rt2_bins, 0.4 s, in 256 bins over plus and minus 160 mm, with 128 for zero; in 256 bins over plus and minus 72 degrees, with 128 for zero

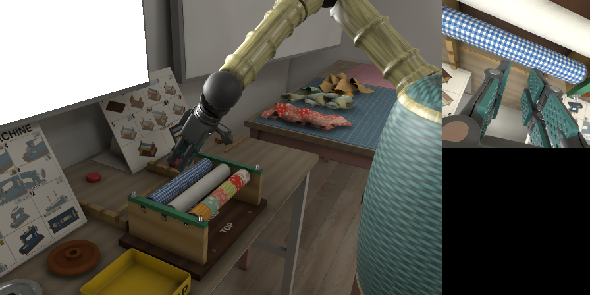R 637 138 934, 49 6 -87, -19 98 -4, 26. Base. Camera 19 851 1394, 52 -75 -41, -81 -58 4

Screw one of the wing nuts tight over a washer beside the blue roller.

0 186 72 111 124 152 135 181 128 128 128
